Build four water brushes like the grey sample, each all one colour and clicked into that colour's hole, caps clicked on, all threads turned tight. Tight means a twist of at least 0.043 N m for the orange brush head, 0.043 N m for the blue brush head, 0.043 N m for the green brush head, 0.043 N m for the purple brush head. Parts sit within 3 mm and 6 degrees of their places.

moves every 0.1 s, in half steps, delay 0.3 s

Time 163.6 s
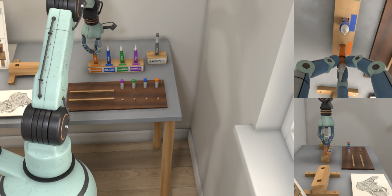C545 R446775604500600501467501405009t500486647i510505646m489505646e440672527

Rt500513493i488491492m512491492
Rt500514492i487490491m514490491
R500504500498508500500t500514493
R500504500498548500500
R500504500500594500500m513490492
R502504500500616500500
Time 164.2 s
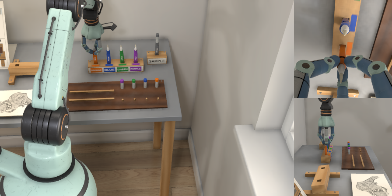C545 R446775604500600501467501406009t500486646i509505646m490505646e440672527

R502504500498618500500
R500504500498618500500
R500504500498620500500
R500504500500620500500
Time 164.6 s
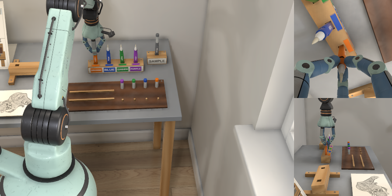C545 R447775604500600501415501448008t500486646i509505646m490506646e440672527

R502504500500620500500
R502504500498620500500
R502504500498620502500
R500504500500620500500
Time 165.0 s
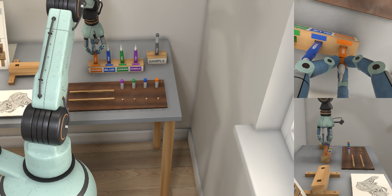C545 R446775604501600501406500534008t500486646i509505646m490506646e440672527

R500504498498618500500
R500504498498618500500
R500504500500620500500
R500504500500620500500
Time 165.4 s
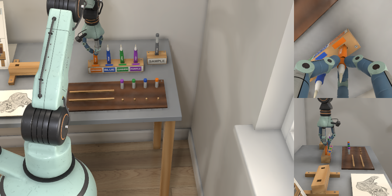C545 R447775604501600500467500594008t500486646i509505646m490506646e440672528

R500504498500620500500i487490492m512489492
R500504498498620500500
R500504500498620502500
R500504500500620500500
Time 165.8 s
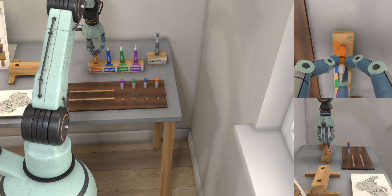C545 R447775604500600500552500585008t500486646i509505646m490506646e440673528

R500504500500620500500
R500504500500620500500
R500504500498618500500
R500504500498618500500
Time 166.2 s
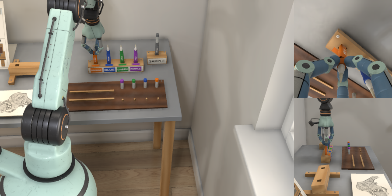C545 R447775604500600500599500512008t500486646i509505646m490505646e440673528

R500504500498620500500
R500504500500620500500
R500504502500612498500
R500504500498568500500
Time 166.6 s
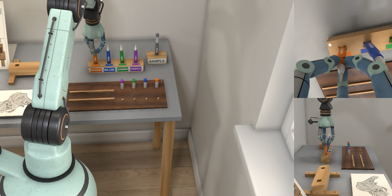C545 R447775604500600500572500431008t500486646i509505646m490505646e440673528

R500504500498526500500
R500504500500506500500
hold
hold
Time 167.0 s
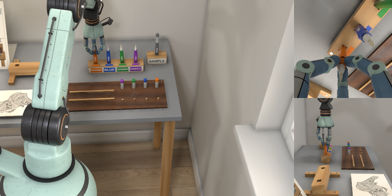C545 R447775604500600500517500401008t500486646i509505646m490505646e440673528

R500502500t500511495i491492494m509491494
Rt500504498i497497498m503497498
R500500500t500499500i501501500m499501500
R500500502500492500500t500497500i503502500m497502500
R500500502500450500500t500496500i503502500m497502500
R500500500500406500500
R500500500500386500500t500499500
